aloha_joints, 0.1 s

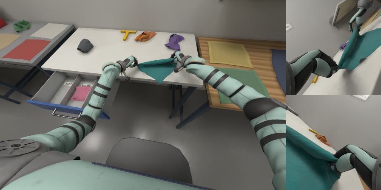R joints 64 38 -56 76 30 -30 63, 702 -77 862, 42 32 -85, 82 27 50, 0, tips 13 37 102, 16 49 105, 3 48 104. L joints 31 18 -5 98 46 -51 3, 630 158 860, 52 -24 -82, -74 35 -57, 0, tips 13 -39 102, 17 -44 104, 4 -45 104. Torso joints 202. Base. Head 10 50. Camera 158 13 1306, 49 11 -87, 17 -98 -3
[0.537, 0.320, -0.086, 1.713, 0.802, -0.895, 0.054, 0.00, 0.013, -0.039, 0.102, 0.017, -0.044, 0.104, 0.004, -0.045, 0.104, 1.120, 0.672, -0.969, 1.323, 0.530, -0.516, 1.103, 0.00, 0.013, 0.037, 0.102, 0.016, 0.049, 0.105, 0.003, 0.048, 0.104, 0.202, 0.000, 0.000, 0.000, 0.174, 0.872]

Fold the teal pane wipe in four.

[0.537, 0.320, -0.086, 1.713, 0.801, -0.895, 0.054, 0.00, 0.015, -0.049, 0.097, 0.017, -0.036, 0.101, 0.004, -0.042, 0.102, 1.129, 0.676, -0.980, 1.321, 0.551, -0.520, 1.100, 0.00, 0.014, 0.040, 0.100, 0.017, 0.043, 0.103, 0.003, 0.048, 0.103, 0.202, 0.000, 0.000, 0.000, 0.175, 0.872]
